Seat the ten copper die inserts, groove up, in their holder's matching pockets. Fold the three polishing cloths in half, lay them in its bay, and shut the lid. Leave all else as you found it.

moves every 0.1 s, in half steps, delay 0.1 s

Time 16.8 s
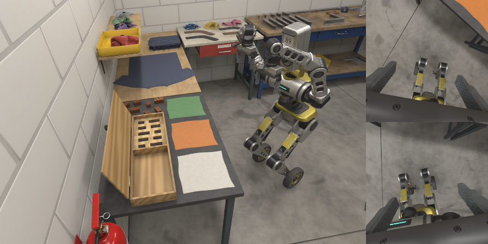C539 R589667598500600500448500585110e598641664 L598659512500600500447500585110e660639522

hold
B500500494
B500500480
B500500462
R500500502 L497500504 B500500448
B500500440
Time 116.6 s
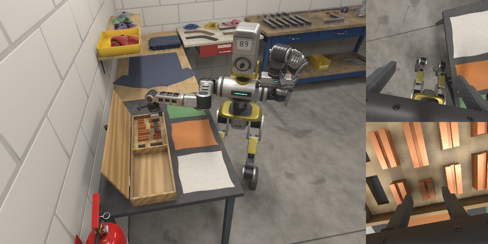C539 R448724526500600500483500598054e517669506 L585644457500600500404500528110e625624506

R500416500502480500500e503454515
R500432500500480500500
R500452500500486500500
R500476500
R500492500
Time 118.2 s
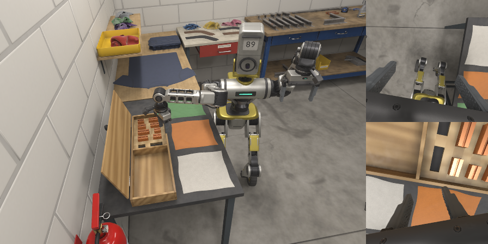C539 R465706493500600500445500583054e535658495 L615644461500600500400500503110e640624518

B500500520
R498500502 B505500505
L496500499 B517500498
B529500498
R499502496 B532500499
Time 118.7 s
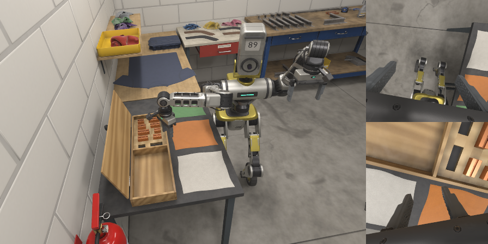C539 R469705483500600500441500581054e541658489 L620644459500600499400500498110e643624519

B522500500
hold
B500500500
B499500500
B502500500
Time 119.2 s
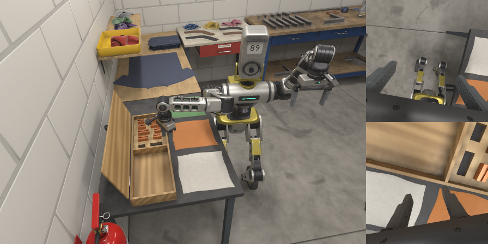C539 R469705475500600500441500581054e541658480 L620644451500600500400500498110e643624509

B504500500
B505500500
B505500500
B506500500
B507500500
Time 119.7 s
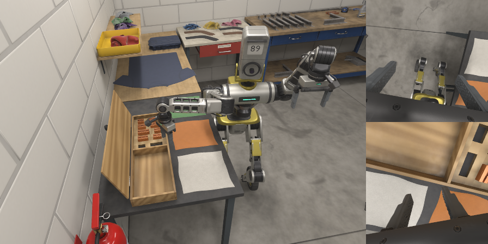C539 R469706473500600500441500581054e541658478 L620644448500600500400500498110e643624508

B508500500
B509500500
B509500500
B509500500
B510500500
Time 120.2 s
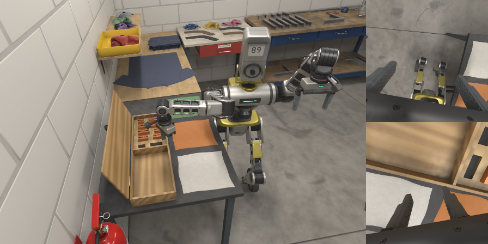C539 R469706468500600500441500581054e541658474 L620644444500600500400500498110e643624503

B510500500
B510500500
B511500500
B511500500
B511500500
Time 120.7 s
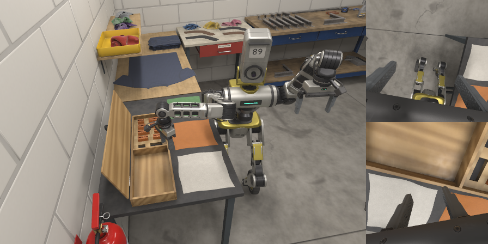C539 R469706462500600500441500581054e541658467 L620644438500600500400500498110e644624497

B511500500
B511500500
L500500500 B510500500
B510500499
B510500499
